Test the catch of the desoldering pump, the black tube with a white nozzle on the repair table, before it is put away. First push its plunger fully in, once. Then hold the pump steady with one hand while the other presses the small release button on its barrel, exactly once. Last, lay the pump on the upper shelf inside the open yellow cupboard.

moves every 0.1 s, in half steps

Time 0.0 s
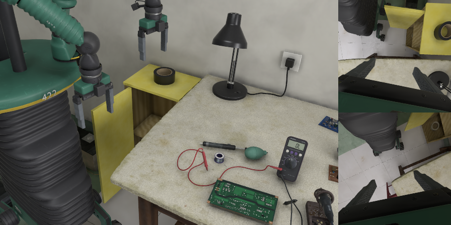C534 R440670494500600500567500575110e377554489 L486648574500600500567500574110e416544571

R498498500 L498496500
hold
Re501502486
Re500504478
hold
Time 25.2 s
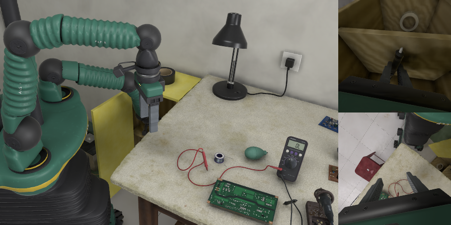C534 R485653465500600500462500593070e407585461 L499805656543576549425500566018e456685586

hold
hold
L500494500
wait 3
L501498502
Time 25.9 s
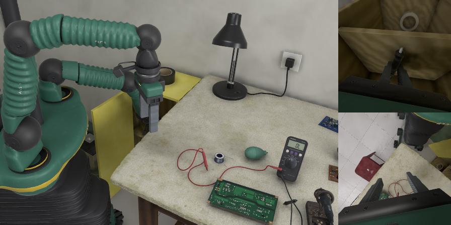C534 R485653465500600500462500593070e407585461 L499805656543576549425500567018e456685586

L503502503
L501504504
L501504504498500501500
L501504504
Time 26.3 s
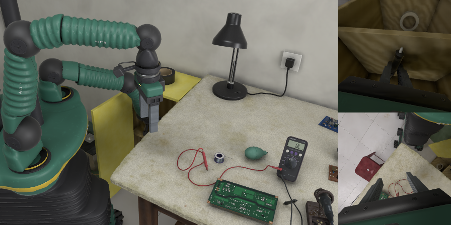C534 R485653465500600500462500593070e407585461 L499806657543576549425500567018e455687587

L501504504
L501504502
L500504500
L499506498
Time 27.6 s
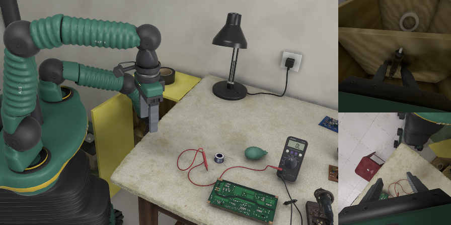C534 R485653465500600500462500593070e407585461 L500808658543577548425500567044e454689588

hold
hold
L496486493
L491474487
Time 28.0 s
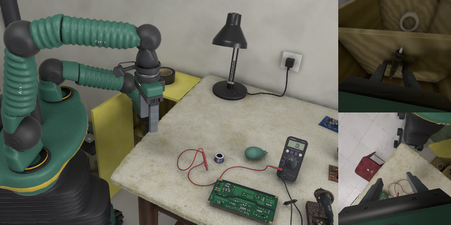C534 R485653465500600500462500593070e407585461 L499807657543577548425500567044e455688588

L483458472
L473448457500498500509
L464446438
L454450423500500500509
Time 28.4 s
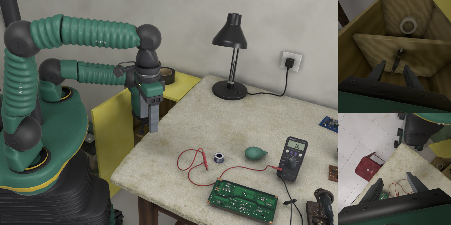C534 R485653465500600500462500593070e407585461 L493797647542577548425500566060e460676581

L447454413
L446456412500500500506
L449456415
L453460419500500500503e506468428
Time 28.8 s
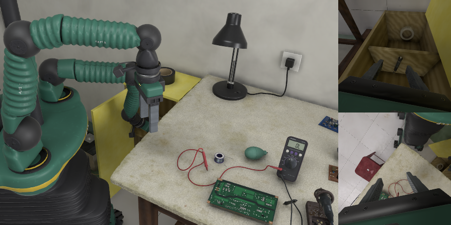C534 R485653465500600500462500593070e407585461 L483788629543577548425500566070e464665567

L460468437e502478439
L472476456e500486460
L483486475e500490479
Le501496492
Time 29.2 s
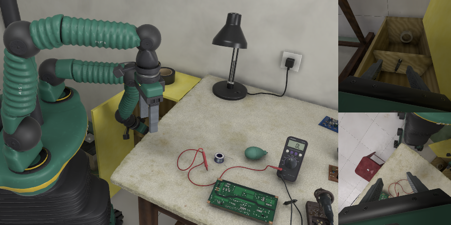C534 R485653464500600500462500593070e407585461 L478784620543577548425500566070e464661558

hold
hold
hold
hold
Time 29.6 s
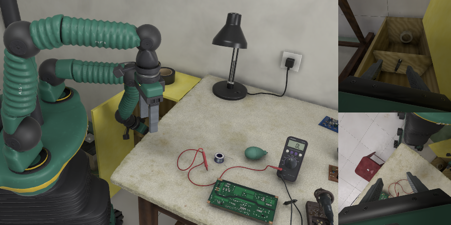C534 R485653464500600500462500593070e407585461 L478784620543577548425500566070e464661558

hold
L497498500
hold
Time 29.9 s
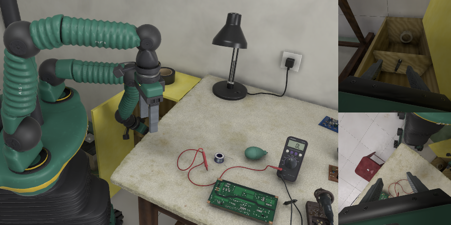C534 R485653464500600500462500593070e407585461 L478784620543577548425500566070e464661558

hold
hold
L500498500
done
